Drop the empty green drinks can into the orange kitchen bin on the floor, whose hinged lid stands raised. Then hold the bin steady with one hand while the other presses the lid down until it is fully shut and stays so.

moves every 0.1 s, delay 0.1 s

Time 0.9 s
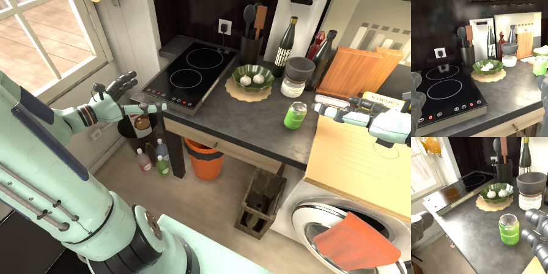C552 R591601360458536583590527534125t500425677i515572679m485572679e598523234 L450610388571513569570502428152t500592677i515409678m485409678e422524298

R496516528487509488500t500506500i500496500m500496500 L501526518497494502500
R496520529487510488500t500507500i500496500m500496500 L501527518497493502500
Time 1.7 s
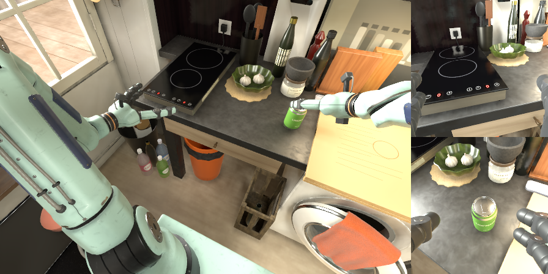C552 R588620383494568573600507501105t500434677i515561678m485561678e583523257 L451630401559520578580500440152t500592677i515409678m485409678e416532315

R497527522493510495500t500503500e447511543 L500514509498496501500
R498521517494508496500i500501500m500501500 L500511507
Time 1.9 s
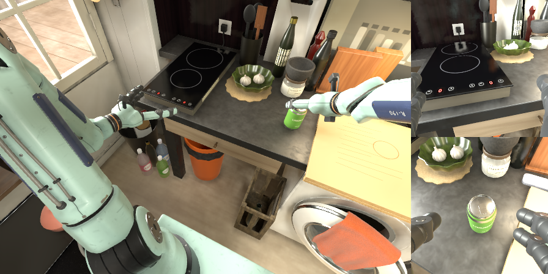C552 R588626388503572569600503493104t500435677i515561678m485561678e574525266 L451634404557522579581500442152t500592677i515409678m485409678e415534318

R499511509
hold
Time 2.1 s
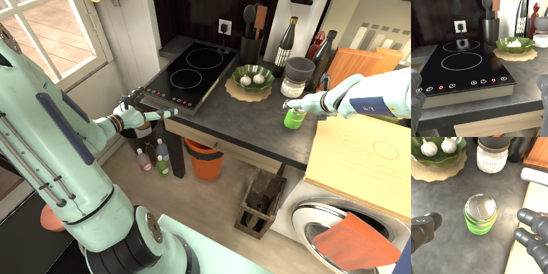C552 R588631391508575566599501488102t500437677i515561678m485561678e563528273 L451636405556523580582500443152t500592677i515409678m485409678e415536320

hold
hold
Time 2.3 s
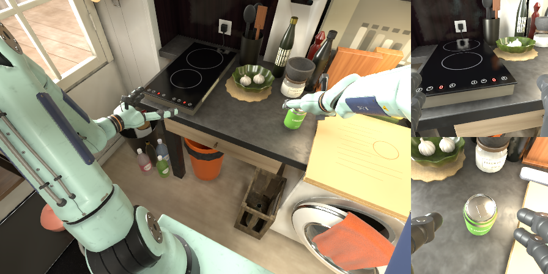C552 R588631391508575566599501487102t500437677i515561678m485561678e561528275 L451636405555523580582500443152t500592677i515409678m485409678e415536321

R500512504500500499500t500502500i500497500m500497500
R502524507t500505500i500495500m500495500
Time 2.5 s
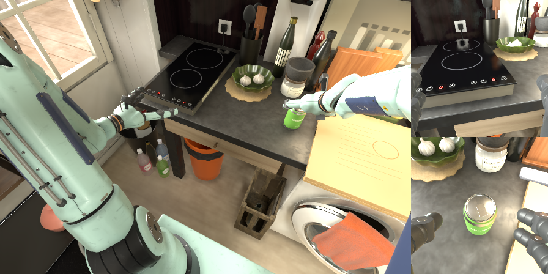C552 R588631391508574566599500487102t500437677i515561678m485561678e561528275 L451636405555523580582500443152t500592677i515409678m485409678e415536321

R504528510i500495500m500495500
R503526511i500495500m500495500
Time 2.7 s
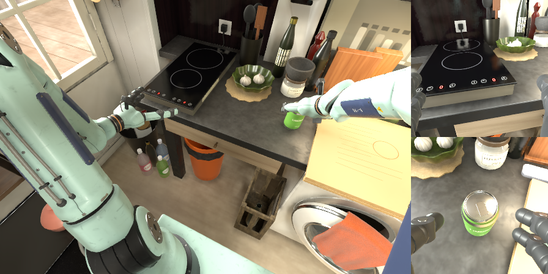C552 R588637393509575566599500487096t500440677i515558678m485558678e564530278 L451636405555523580582500443152t500592677i515409678m485409678e415536321

R501524512t500502500i500495500m500495500
R502522513i500495500m500495500
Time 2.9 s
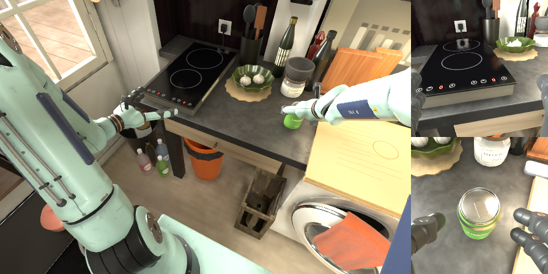C552 R589643395509575566599499487092t500442677i515556678m485556678e568533282 L451636405555523580582500443152t500592677i515409678m485409678e415536321

R502521514t500502500i500495500m500495500
R502518512t500503500i500495500m500495500
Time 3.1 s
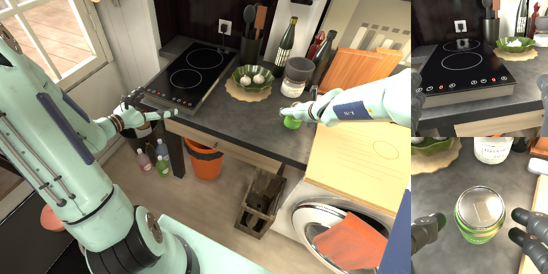C552 R589647398509575566599499487088t500442677i515553678m485553678e571536286 L451636405555523580582500443152t500592677i515409678m485409678e415536321

R501511507t500504500i500495500m500495500
Rt500504500i500495500m500495500
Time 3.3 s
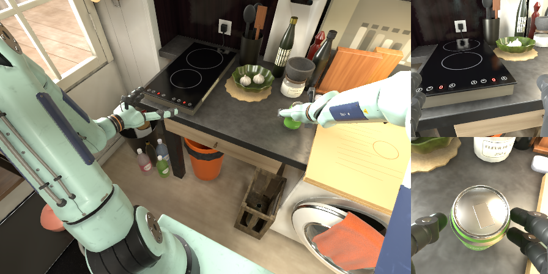C552 R589651401509575566599500487084t500444677i515550678m485550678e573539289 L451636405555523580582500443152t500592677i515409678m485409678e415536321

R500500500t500505500i500495500m500495500
Rt500505500i500495500m500495500
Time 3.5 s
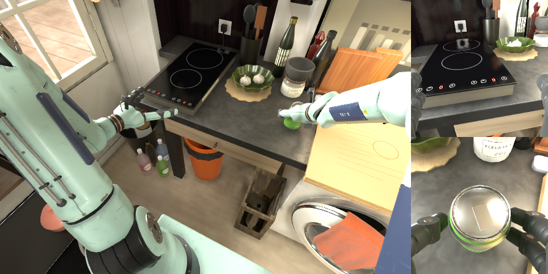C552 R589651401509574566599500487078t500446677i515547678m485547678e574540290 L451636405555523580582500443152t500592677i515409678m485409678e415536321

Rt500505500i500495500m500495500
Rt500505500i500495500m500495500
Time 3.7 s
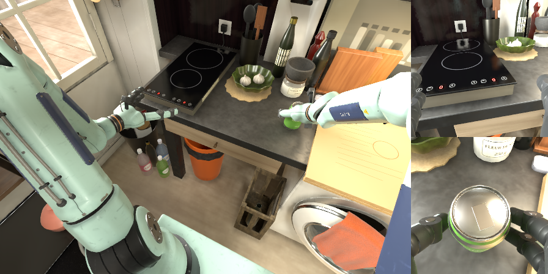C552 R590651401509574566599500487072t500450677i515544678m485544678e574540290 L451636405555523580582500443152t500592677i515409678m485409678e415536321

Rt500505500i500495500m500495500
Rt500505500i500495500m500495500 L500500500
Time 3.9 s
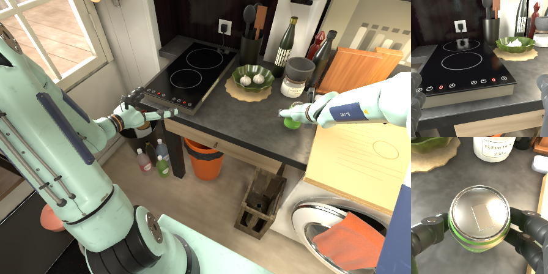C552 R590651401509574566599500487067t500453677i515542678m485542678e574540290 L451636405555523580582500443152t500592677i515409678m485409678e415536321

Rt500505500i500495500m500495500
Rt500500499i500495500m500499500
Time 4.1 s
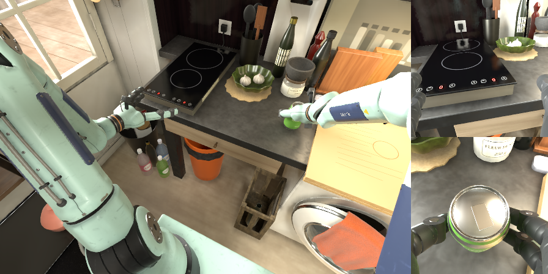C552 R590651401509574566599500487062t500455677i515539678m485540678e574540290 L451636405555523580582500443152t500592677i515409678m485409678e415536321

Ri500499500m500501500
Rt500505499i500498499m500497499
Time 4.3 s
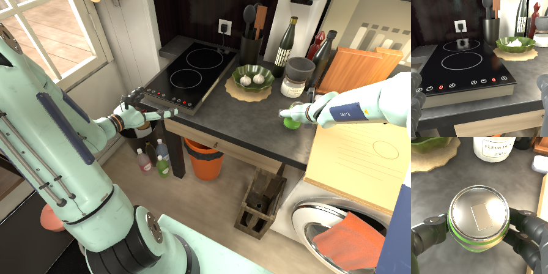C552 R589651401509574566599500487062t500454677i515537678m485539678e574540290 L451636405555523580582500443152t500592677i515409678m485409678e415536321

Rt500510499i500496499m500494499
Rt500512499i500493499m500492499
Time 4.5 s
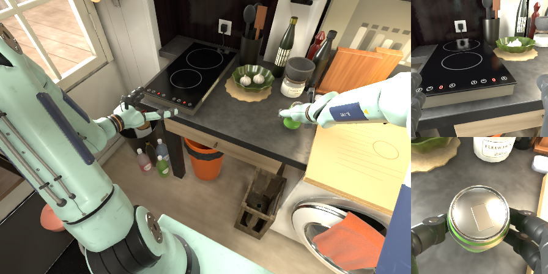C552 R589651401509574566599500487061t500455676i515537678m485539678e574540290 L451636405555523580582500443152t500592677i515409678m485409678e415536321

Ri500493499m500492499
Ri500492499m500491499
R499498499
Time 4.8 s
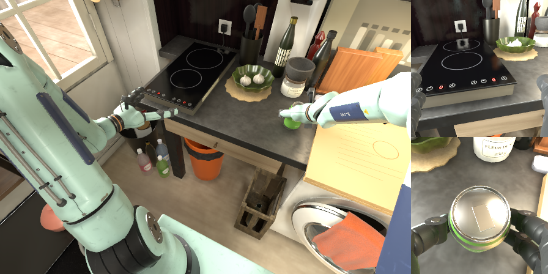C552 R589651401509574566599500487058t500457676i515537678m485539678e574540290 L451636405555523580582500443152t500592677i515409678m485409678e415536321

R494487496
R488474492
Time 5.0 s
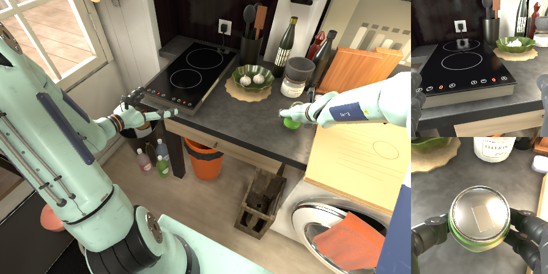C552 R589651401509575566599500487058t500457676i515537678m485538678e574540289 L451636405555523580582500443152t500592677i515409678m485409678e415536321

R481468487500499500500
R475471483500498500500
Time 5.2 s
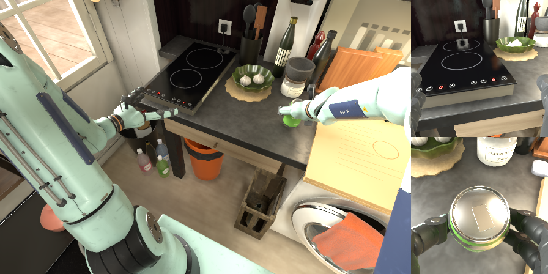C552 R586644399508574566599500488058t500457676i515537678m485538678e569537287 L451636405555523580582500443152t500592677i515409678m485409678e415536321

R467483478500498500500
R460494473500498500500
